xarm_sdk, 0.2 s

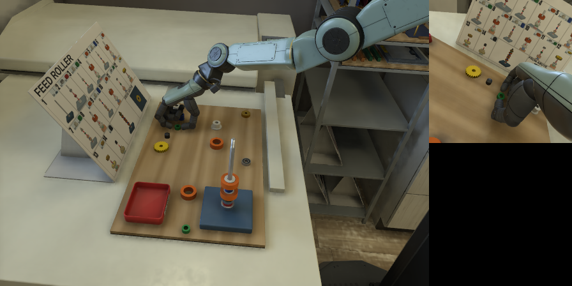R 705 -329 10, 6 19 -98, 99 -13 4, 13, tips 23 34 129, 24 78 131, 8 52 90, -13 48 80. Base. Camera 660 532 663, -7 -77 -64, -100 6 3
arm.set_servo_cartesian([705.0, -328.8, 10.1, 177.9, -11.2, 82.9])
arm.set_gripper_position(94)
arm.move_thumb(22.8, 33.5, 128.7)
arm.move_index(23.6, 78.5, 130.5)
arm.move_middle(7.6, 52.2, 89.7)
arm.move_ring(-13.4, 48.3, 80.0)
base.move(0.0, 0.0, 0.0)

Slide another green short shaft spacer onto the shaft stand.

arm.set_servo_cartesian([704.4, -328.3, 7.7, 178.0, -11.2, 82.9])
arm.set_gripper_position(96)
arm.move_thumb(22.5, 33.3, 129.1)
arm.move_index(23.6, 78.6, 130.6)
arm.move_middle(7.9, 52.3, 90.1)
arm.move_ring(-13.3, 48.3, 80.1)
base.move(0.1, 0.0, 0.0)
